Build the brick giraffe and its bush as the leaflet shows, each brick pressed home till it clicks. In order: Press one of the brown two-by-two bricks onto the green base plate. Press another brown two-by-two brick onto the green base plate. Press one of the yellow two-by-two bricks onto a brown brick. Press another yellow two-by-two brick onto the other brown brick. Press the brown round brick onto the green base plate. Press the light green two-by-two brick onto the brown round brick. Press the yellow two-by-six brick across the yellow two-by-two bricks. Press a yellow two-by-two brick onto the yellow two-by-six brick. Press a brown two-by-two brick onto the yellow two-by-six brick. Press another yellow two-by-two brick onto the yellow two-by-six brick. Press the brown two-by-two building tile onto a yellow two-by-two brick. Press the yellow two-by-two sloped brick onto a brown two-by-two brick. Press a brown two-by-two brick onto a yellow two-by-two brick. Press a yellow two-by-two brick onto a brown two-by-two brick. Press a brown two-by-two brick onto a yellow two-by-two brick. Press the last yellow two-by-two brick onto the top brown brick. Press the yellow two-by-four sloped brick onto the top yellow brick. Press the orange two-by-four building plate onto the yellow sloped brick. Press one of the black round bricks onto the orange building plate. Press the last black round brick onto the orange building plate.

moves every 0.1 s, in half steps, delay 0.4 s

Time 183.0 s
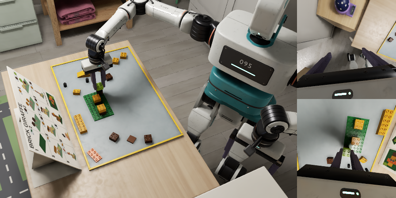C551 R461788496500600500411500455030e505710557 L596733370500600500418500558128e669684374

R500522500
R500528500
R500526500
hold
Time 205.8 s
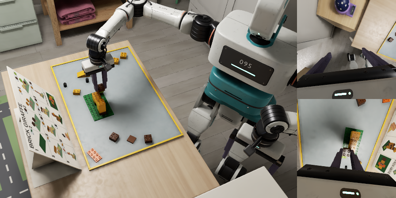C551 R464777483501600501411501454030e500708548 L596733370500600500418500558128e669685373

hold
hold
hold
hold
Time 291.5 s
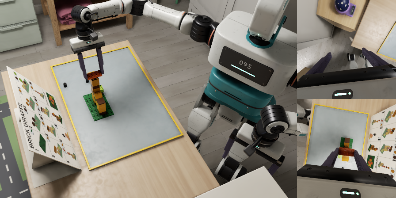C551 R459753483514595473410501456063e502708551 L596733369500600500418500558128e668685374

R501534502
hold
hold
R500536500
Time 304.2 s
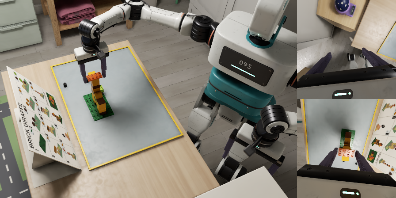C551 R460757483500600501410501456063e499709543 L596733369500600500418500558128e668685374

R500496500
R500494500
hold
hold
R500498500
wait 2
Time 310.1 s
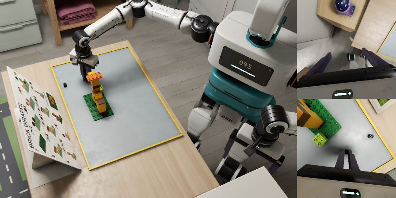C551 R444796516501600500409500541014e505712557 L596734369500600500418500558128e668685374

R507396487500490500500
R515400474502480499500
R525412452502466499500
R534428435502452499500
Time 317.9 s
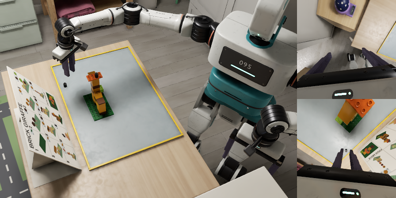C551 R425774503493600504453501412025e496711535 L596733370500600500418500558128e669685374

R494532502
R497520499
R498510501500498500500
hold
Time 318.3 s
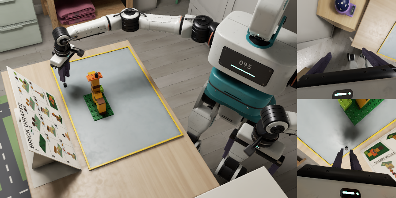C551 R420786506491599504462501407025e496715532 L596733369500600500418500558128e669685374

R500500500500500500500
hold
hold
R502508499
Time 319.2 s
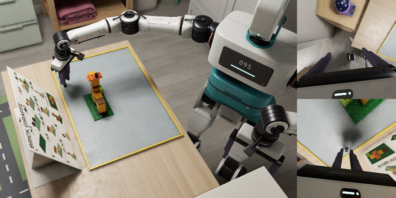C551 R419792506490599505463501407025e496717530 L596733370500600500418500558128e669685374

hold
hold
R500500500500500500474
hold
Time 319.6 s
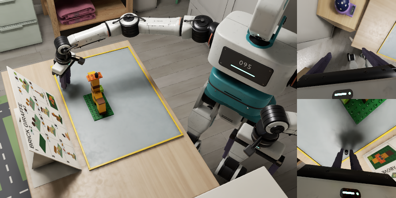C551 R419798506490599504463501407025e496719529 L596734369500600500418500558128e669685374

R500502500
hold
hold
hold
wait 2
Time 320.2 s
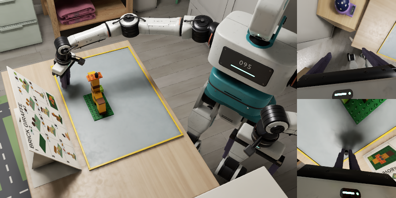C551 R419798506490599504463500407015e496720529 L596733369500600500418500558128e669685374

R502482499500502500500
R506462498500508500500
R510444493500520500500
R519432486500532500500
R528428481500546500500
R533432479500558500500
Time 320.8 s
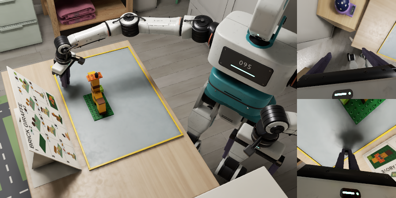C551 R419795506490599505462501408014e496719529 L596734369500600500418500558128e669685374

R535440477499562498500
R535446477499562498500
R536448474500562500500
R537448476500562500500
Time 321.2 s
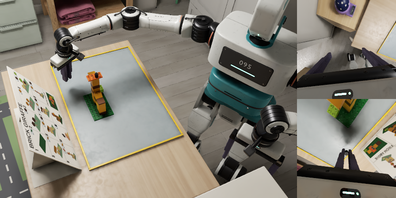C551 R424781503491599507437500423014e496714534 L596733369500600500418500558128e669685374

R537450476499562498500e500482492
R536450474499560498500e498480488
R536450474500560500500
R536448474500562500500
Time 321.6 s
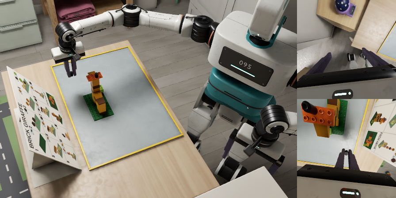C551 R432768498495599510408500460014e496711534 L596734369500600500418500558128e669685374

R536448474499562498500
R536448474499562498500
R536448474500562500500e498476488
R536448474500562500500e503462497
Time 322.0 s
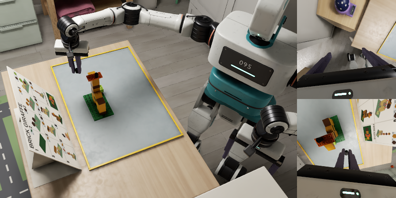C551 R440757492500599511400500506014e496707533 L596734369500600500418500558128e669685374

R536452474500562500500e503456497
R534458475500562500500e506460500
R532476475499556498500e504478501
R527496479499548498500
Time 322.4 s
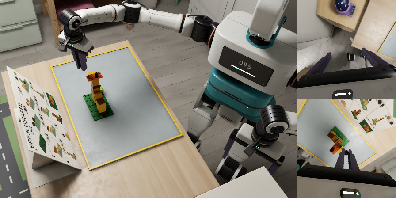C551 R449744486506599508417500556014e496701530 L596733369500600500418500558128e669685374

R519522486500534500500
R510536493500520500500
R505532496499510498500
R502518499
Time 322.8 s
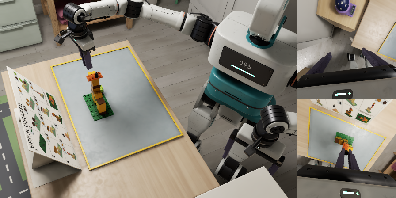C551 R456738480509599505447500585014e497696530 L596734369500600500418500558128e669685374

R500508500
hold
hold
hold
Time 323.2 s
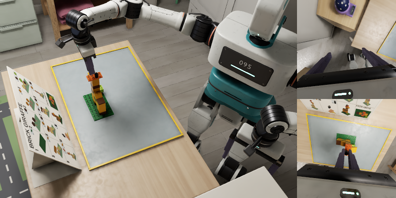C551 R458744479510599504456501590014e496698532 L596733369500600500418500558128e669685374

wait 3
R500508500
R500516500
R500518500
R500516500
R501516502
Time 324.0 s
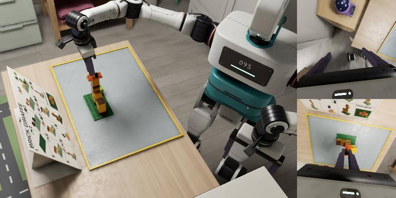C551 R458745479510599504456501590014e496699532 L596733369500600500418500558128e669685374

R501516502
R500516500
R500516500
R500516500
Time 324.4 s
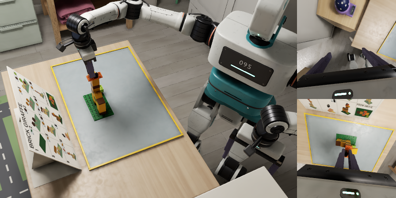C551 R458749479510599504456501590014e496700533 L596734369500600500418500558128e669685374

R500516500
R500514500
hold
hold
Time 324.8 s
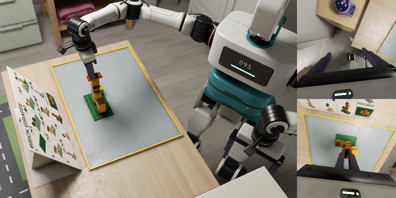C551 R458752479510599504456501590014e496701534 L596733370500600500418500558128e669685374

R501508502
R501502502500500500511
R500500500
R500498500
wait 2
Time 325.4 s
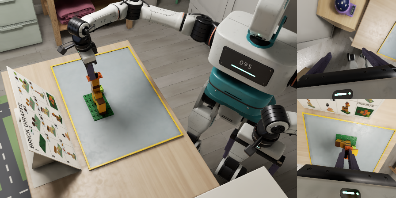C551 R458752479510599504456501590014e496701534 L596734370500600500418500558128e669685374

hold
hold
hold
R504484501500500500531
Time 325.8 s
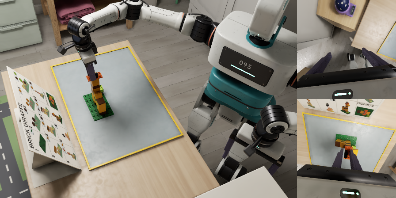C551 R458751479510599504456501590025e497701534 L596733369500600500418500558128e669685374

R510468499
R526456496
R544452495
R563458495
R579466492e507492523
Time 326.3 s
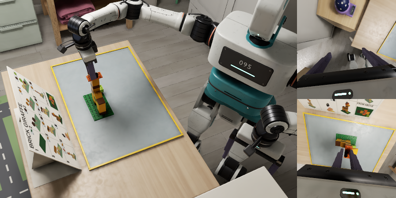C551 R459748479510599504456501590025e497700534 L596733370500600500418500558128e669685374

R587476492e506492521
R588480494e508488520
R580486494
R567488494
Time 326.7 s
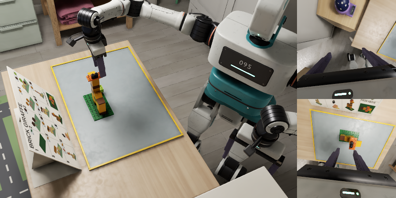C551 R470740478509600504456500590056e497699536 L596733369500600500418500558128e669685374

R551490495
R536492495
R522496497
R512498498
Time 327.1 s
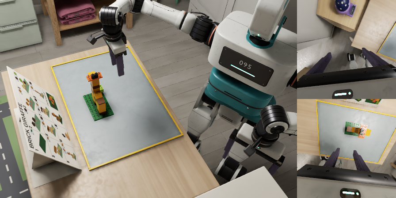C551 R489735477509600504456500590056e499697541 L596733369500600500418500558128e669685374

hold
R502500499
hold
hold
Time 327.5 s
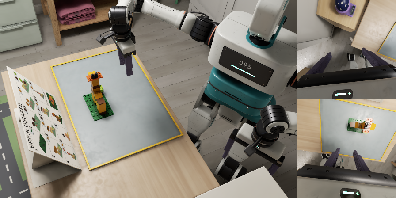C551 R495734476509599504456500590056e499697541 L596733369500600500418500558128e669685374

hold
hold
hold
hold
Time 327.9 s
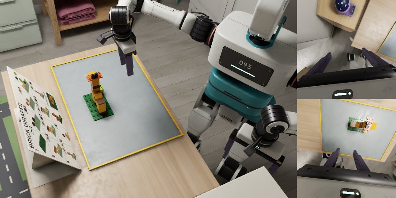C551 R495734476510599504456501590056e499697541 L596733370500600500418500558128e669685374

hold
hold
hold
hold
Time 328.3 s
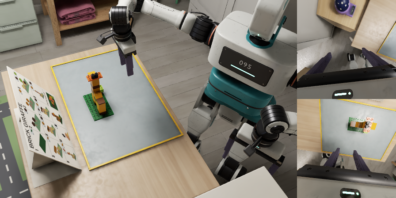C551 R495734476510599504456501590056e499697541 L596733370500600500418500558128e669685374

done
